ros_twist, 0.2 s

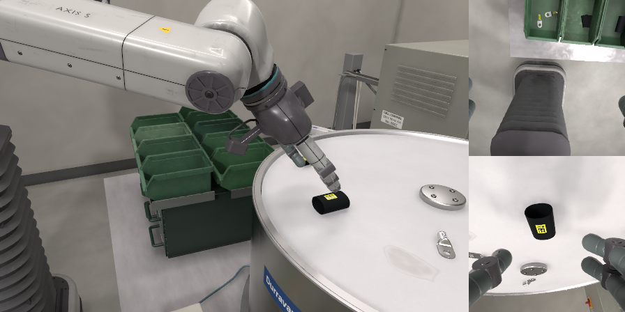R 719 -680 189, 60 0 -80, 8 99 7, 63, tips 0 -41 146, 12 39 146, -12 39 146. L 488 -46 369, 0 0 -100, 0 -100 0, 126, tips 0 75 145, 12 -74 147, -12 -74 147. Camera 434 -1045 417, 35 84 -42, 92 -38 1

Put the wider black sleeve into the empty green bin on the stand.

right_twist: {linear: {x: 0.018, y: -0.006, z: -0.048}, angular: {x: 0.00, y: -0.02, z: 0.00}}
right_gripper: {position: 0.054}
right_thumb: {thumb_x: 0.000, thumb_y: 0.025, thumb_z: -0.003}
right_index: {index_x: 0.000, index_y: -0.027, index_z: 0.000}
right_middle: {middle_x: 0.000, middle_y: -0.027, middle_z: 0.000}
left_twist: {linear: {x: 0.000, y: 0.000, z: 0.000}, angular: {x: 0.00, y: 0.00, z: 0.00}}
left_gripper: {position: 0.126}
left_thumb: {thumb_x: 0.000, thumb_y: 0.000, thumb_z: 0.000}
left_index: {index_x: 0.000, index_y: 0.000, index_z: 0.000}
left_middle: {middle_x: 0.000, middle_y: 0.000, middle_z: 0.000}
